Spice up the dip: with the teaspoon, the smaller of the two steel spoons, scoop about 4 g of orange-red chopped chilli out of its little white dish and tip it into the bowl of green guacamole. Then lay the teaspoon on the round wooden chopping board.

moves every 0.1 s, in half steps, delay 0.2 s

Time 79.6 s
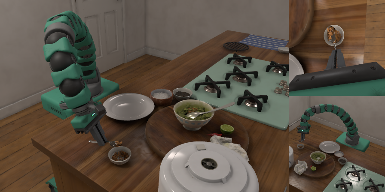C529 R461640414536593493458510410005e422558473

hold
hold
hold
hold
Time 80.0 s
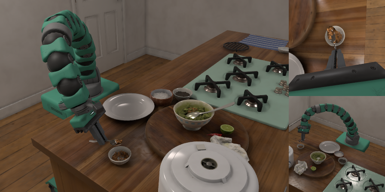C529 R461640414539592493458511410005e420558474

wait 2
R504490505500498500500
R512480510500496500500
R526470519500492500500
R541462529502488501500
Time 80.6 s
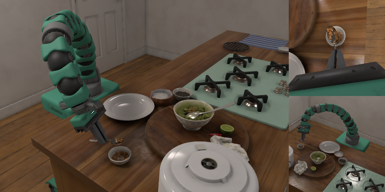C529 R462639414539592493459510409005e420558474

R558456543502484501500
R571458552502482501500
R578462556502484501500
R581468559502484501500
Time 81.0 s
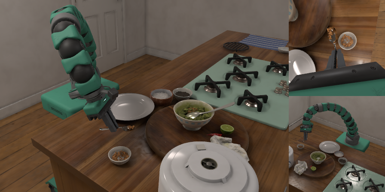C529 R472631422538592497468510406005e425553478

R583474562502484501500
R582482561500484500500
R583486560497486501500
R578490556493488503500
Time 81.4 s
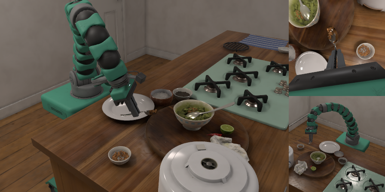C529 R491625435537593502479510403005e437548484

R572494550492488502500
R566496546490490501500
R554498538490492501500
R546498535492494502500
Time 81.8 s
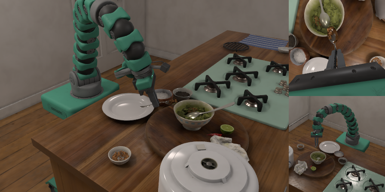C529 R508624447535594500488505401005e449545493

R541498529493494500500
R536498526494494501500
R529498522497496501500
R527498518496496499500
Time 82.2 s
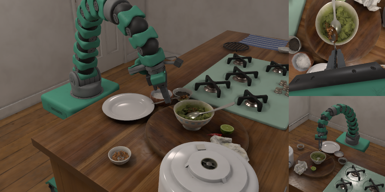C529 R518624454533594496494498400005e458544500

R518496505486498500500
R512496496476504501500
R511496491468506501500
R510496488465506506500
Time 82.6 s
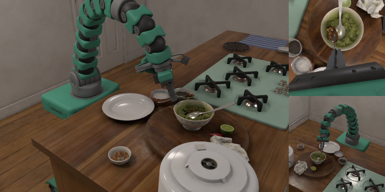C529 R523624456533594489495490401005e462543505

R509494487465506510500
R508492488467504514500
R504492493468502520500
R502492497468502522500
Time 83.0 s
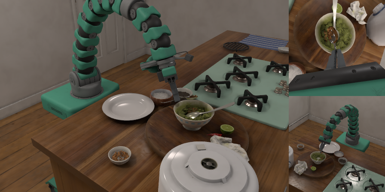C529 R526624454527590464492465407005e469542518

R498490499470502523500
R496490499472500525500
R497490501473498526500
R500488500475498527500
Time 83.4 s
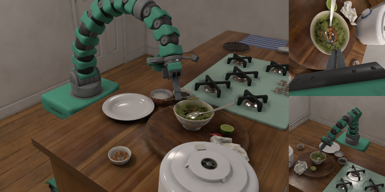C529 R526622452511582444500443418005e481547533

R503488499477496528500
R503486499476494529500
R503486499477494528500
R503486499477492528500
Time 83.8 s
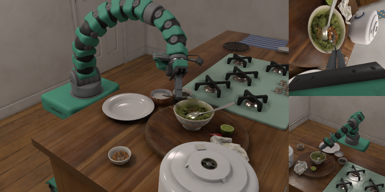C529 R526620452497571429516430430005e490555543

R504484498477490528500
R504482501477488528500
R506484499478488526500
R507486500478486526500
